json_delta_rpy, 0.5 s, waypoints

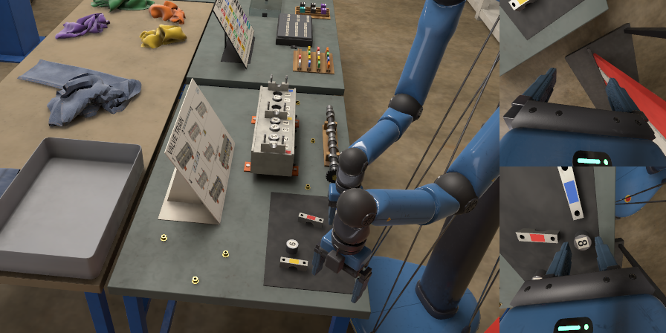R 408 33 51, -1 0 -100, -94 33 0, 46. L 573 349 208, 2 0 -100, -55 83 -1, 94. Base. Camera 947 931 1057, -21 -75 -63, -97 24 4

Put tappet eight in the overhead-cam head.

{"right": {"position": {"x": 0.4, "y": -0.5, "z": -20.5}, "rotation": {"roll": 0.1, "pitch": -0.1, "yaw": 0.0}, "grip": 0.29}, "left": {"position": {"x": 0.1, "y": -0.1, "z": -0.2}}}
